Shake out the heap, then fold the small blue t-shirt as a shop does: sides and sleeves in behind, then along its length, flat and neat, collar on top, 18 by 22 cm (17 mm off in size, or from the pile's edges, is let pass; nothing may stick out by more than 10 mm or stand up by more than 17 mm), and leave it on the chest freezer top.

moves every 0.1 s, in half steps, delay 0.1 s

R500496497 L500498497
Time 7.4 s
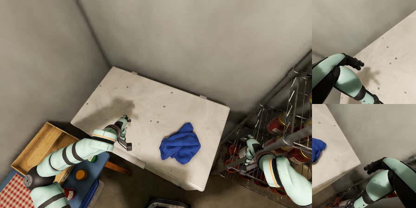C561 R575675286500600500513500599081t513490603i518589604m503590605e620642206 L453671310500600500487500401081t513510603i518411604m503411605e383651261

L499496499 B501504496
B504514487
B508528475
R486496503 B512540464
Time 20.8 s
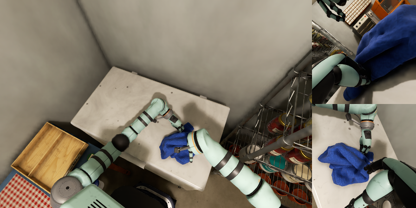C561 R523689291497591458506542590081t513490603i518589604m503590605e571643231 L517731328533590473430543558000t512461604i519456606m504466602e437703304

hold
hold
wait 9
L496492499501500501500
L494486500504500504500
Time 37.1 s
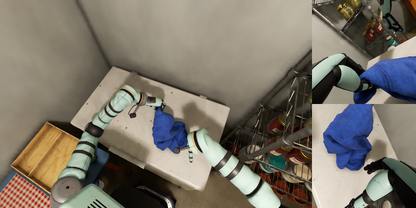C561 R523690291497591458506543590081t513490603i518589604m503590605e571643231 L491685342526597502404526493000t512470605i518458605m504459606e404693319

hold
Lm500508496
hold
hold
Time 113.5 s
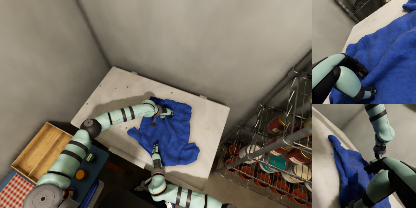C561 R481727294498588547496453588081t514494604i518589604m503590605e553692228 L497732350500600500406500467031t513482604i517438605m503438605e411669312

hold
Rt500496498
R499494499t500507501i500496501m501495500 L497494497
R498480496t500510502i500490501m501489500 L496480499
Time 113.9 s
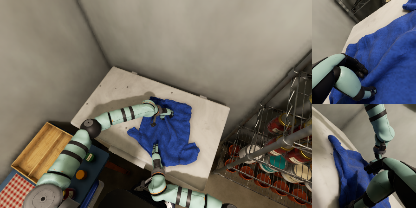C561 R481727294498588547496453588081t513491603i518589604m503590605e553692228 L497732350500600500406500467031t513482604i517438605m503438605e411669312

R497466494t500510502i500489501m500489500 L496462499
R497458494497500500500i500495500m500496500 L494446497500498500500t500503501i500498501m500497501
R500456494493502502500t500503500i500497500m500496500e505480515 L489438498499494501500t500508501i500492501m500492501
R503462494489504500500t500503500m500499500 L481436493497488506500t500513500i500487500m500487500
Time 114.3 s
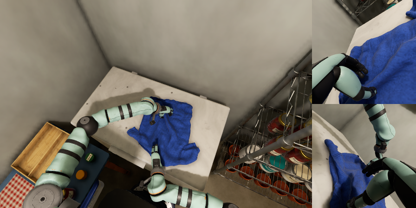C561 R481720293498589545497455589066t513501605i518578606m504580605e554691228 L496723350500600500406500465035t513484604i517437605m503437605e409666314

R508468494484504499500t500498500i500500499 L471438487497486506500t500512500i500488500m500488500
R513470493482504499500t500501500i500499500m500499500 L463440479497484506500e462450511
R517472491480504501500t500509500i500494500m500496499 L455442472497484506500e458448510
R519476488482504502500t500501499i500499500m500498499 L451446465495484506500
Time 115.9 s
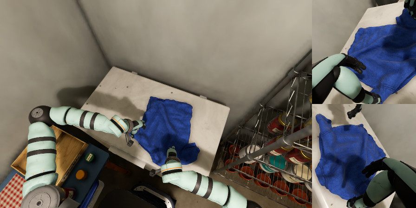C561 R501705284498599487514513598061t512502604i518576605m504576605e564669232 L459702316488598486434481427062t513498605i518423606m503424606e377638314

R517494494489504500500 L482514472497492503500
L491506486
hold
R499498499500500500500
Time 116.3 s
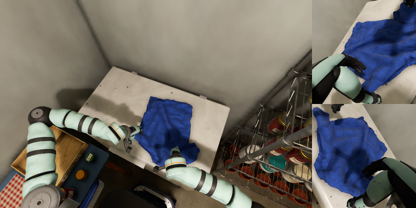C561 R504705283497598480516520597061t512502604i518576605m504576605e566666231 L456705312487598484438479425062t513498605i518423606m503424606e376639314

hold
R499498501500498500500t500505500i500496500m500495500 L501498496501502499500t500505500i500495500m500495500
R499498510503496500500t500511500i500490500m500490500 L505500494505502494500t500510500i500490500m500489500
R498498523504492501500t500512500i500488500m500488500 L510504495510504490500t500512499i500490499m500488500
R495500534506486500500t500511500i500488500m500488500 L514506494515506484500i500493498
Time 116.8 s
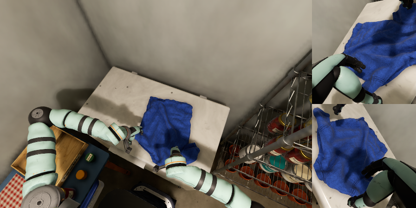C561 R504705285497598480515520597052t513507604i518572605m504571605e565666231 L457705311488598486437482425072t513503605i518418606m503419606e376639314

R493502543506482500500t500510500i500488500m500488500 L515508492518506481500i500497499
R491502544506482500500t500510500i500487500m500488500 L515510492519508480500
R493504543508482500500t500510500i500494500m500495500 L515512492519508480500
R494506541508482500500t500504500i500495500m500495500 L514512491519506480500
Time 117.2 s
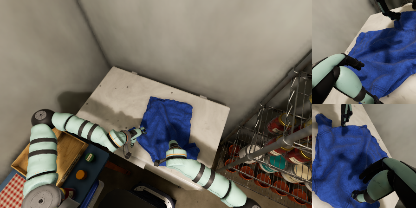C561 R503706294499599483503517599024t513520605i518556606m504556605e562670234 L461707311501600499432500427081t513510603i518413605m503411606e374645313

R494508541507482501500t500504500 L514510491519506480500
R493510543507482501500t500501500m500499500 L514512494519508480500e491536495
R494510541508482500500t501507498i500495498m500498499 L511514497519508480500
R494510541508484500500t500501500i500499500m500499500 L508514497519508480500
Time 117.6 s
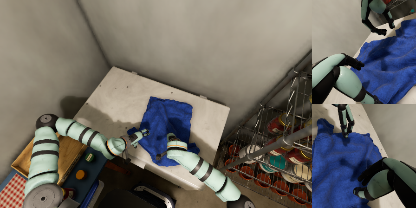C561 R501708304500599488488512599014t513525605i518551606m504552605e558674237 L465710310516598513429521432081t513511603i518413605m503411606e372654312

R493512540507484501500t500501500i500501500 L507512496519508480500
R493512540507482501500 L507512498521506478500
R493512540508482500500 L506514500518506481500
R491514538507484501500 L504514501
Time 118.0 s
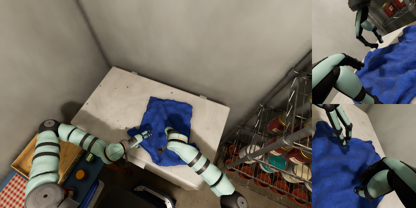C561 R499711314501600493475507597011t513527604i518551605m504551605e554677240 L467714311532591526431541441081t513511603i518413605m503411606e369664309

R494516538504486501500 L504514501503502497500
R494520538504488501500 L506514503
R493522537504488501500 L507514501
R493524537504488501500 L506514503
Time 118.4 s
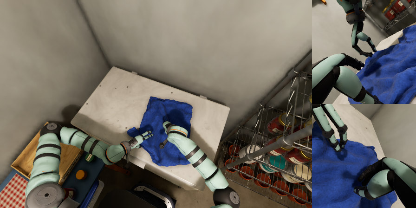C561 R498716323501600496464504593011t513527604i518551605m504551605e549679243 L468717312536588529431547444081t513511603i518413605m503411606e368668308

R493526537504488501500 L504514501
R493528537504486501500 L503516503e510506501
R491526533504488501500 L503514503
R494520524503492500500 L504510501
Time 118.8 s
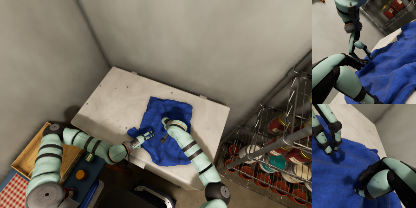C561 R496723332500600499455501589011t513527604i518551605m504551605e541680248 L469722313536588529432547444081t513511603i518413605m503411606e369670308

R498512514503494500500 L503506500
R499504504
hold
hold
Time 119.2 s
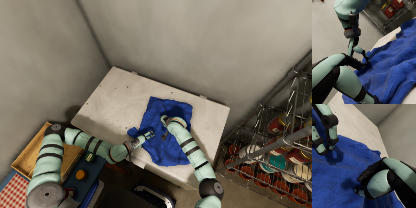C561 R494726336500600500451500587011t513527604i518551605m504551605e537681250 L470724313536589529432547444081t513511603i518413605m503411606e370671308

hold
R501502499 L500500500
R501510499 L501504501
R500518497 L503508500
R500522497 L501510501
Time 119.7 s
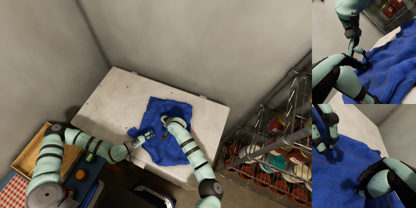C561 R495728336500600500451500587011t513527604i518551605m504551605e537682250 L470724314536589529431547444081t513511603i518413605m503411606e370672308

R500518497 L501510501
R498512496 L501506499
hold
R500502497
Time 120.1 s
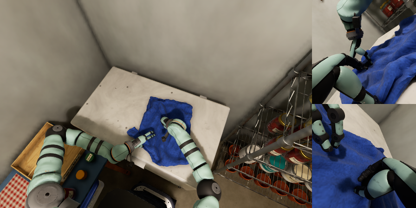C561 R494732336500600500451500587011t513527604i518551605m504550605e536683249 L470727314536588529431547444081t513511603i518413605m503411606e370673307

Rm500501500
hold
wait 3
L498498496
Rm499501501 L494498492
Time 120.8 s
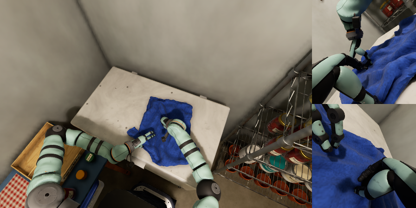C561 R494732336500600500451500587011t513528604i518551605m504550605e535683249 L470727314536589529431546444081t513510603i518413605m503411606e370673307

L488498489
L487498488
Rm500502501 L487498485
Rt500501501i500501501 L487498485t500501499e491498497
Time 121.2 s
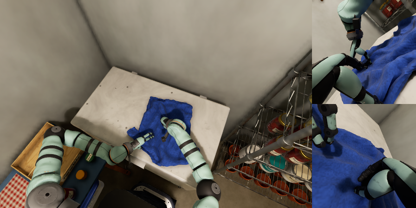C561 R494732336500600500451500587011t513528604i518551605m503550605e535683249 L468727312536589529431546444081t513510603i518413605m503411606e369674306

L485498483e491498497
L485498483e490500496
L487498485t500501500
L485498486
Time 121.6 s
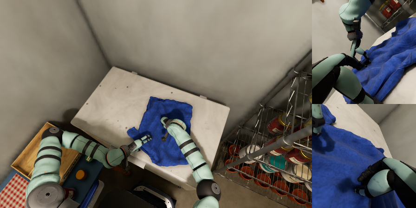C561 R494732336500600500451500587010t512528605i518551606m503551606e535683249 L465727309536588529432547444081t513510603i518413605m503411606e366674305

L485498486
Rt501500499i500501500m501501500 L487498485
L490498488
Rt501499499 L493498490
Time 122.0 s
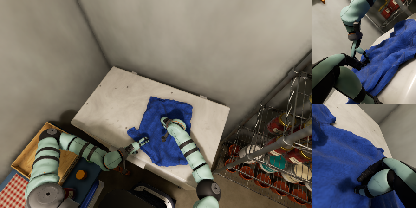C561 R494732336500600500451500587010t513528605i518551606m503551605e535683249 L461727306536588529432547444081t513511603i518413605m503411606e363674304

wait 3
Rm499501500
hold
hold
Rt500500501m500501501
Rt500499501
Rt500504499i500496499m500499500
Rt501510497i500492498m500496499
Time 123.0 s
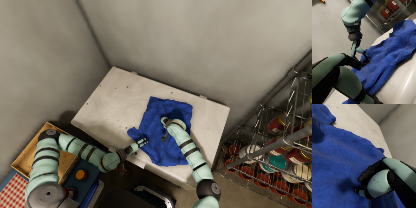C561 R494732336500600501451499587010t513528604i518550605m503551605e535683249 L460727304536588529431547444081t513511603i518412605m503411606e362674303

Rt501508497i500493498m500497499
Rt500503499i500497499
Rt500498500i500501500
Rt499497502m500501501
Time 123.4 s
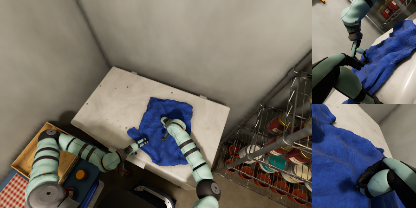C561 R494732337500600500451500587000t513534602i518545604m503548604e535684249 L460727305536589529431547444081t513511603i518412605m503411606e362674303

Rt500497501
Rt500497501i500502501 Lt500499500
hold
hold
Lt500501500
Rt500498501 Lt500501500
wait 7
Rt500497501
hold
hold
Lt500500499
hold
hold
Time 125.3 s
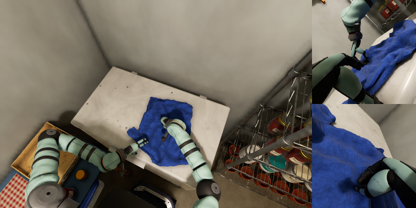C561 R494732336500600500451500587003t513532604i518546604m503548604e535683249 L460727305536589529431547444081t513510603i518412605m503411606e362674303

Lt500500501
hold
hold
hold
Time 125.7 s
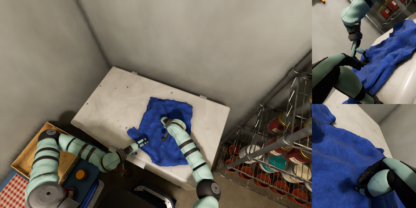C561 R494732336500600500451500587003t513532604i518546604m503548604e535683249 L460727305536589529431547444081t513510603i518412605m503411606e362674303

R501484496t500496501i500503501m500503501 L500484497t500491501i500505500m500505499
R503468494t499489501i500510501m500510501 L500472497t500489501i500511500m500510499
R504452490500502500500t500482501i500519501m500517501 L501466499499498501500t500489501i500510500m500511500
R504444484500506500500t500482500i500520500m500517500 L501464499497498503500t500489500i500507499m500513500e509474511
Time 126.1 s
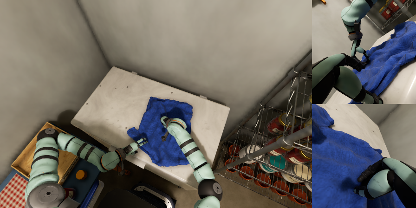C561 R495728336500600500451500587016t513525605i518552605m503554605e537682249 L460723305536589529431546444069t513501605i517421606m503418605e362673303

R508444474497512500500m500512500 L501468499495496509500t500496500i500507499m500511500
R512448464497518500500 L500474500490494513500t500496500i500504500m500505500
R516452454497520500500 L500478497488494513500t500499500i501500500m500500501
R518456443496520499500 L499482499488492513500t500494500i500502500m500501500
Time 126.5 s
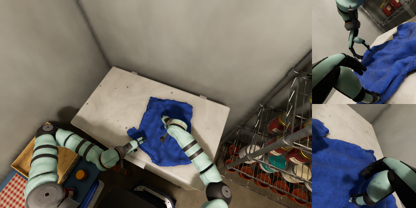C561 R497717330500600499461501592047t513510605i518569605m503569606e543679247 L460718305529592525431538439053t513494605i517428605m503429605e364667306

R521462434496520499500t500499500 L500482500489492514500t500499500
R521468431496520499500 L499484499489494514500t500498500
R519474433496520499500 L497484500488494513500t500490499i500507499m500505499
R518480432496520499500 L497486503486492515500t500497500i500502500m500501500
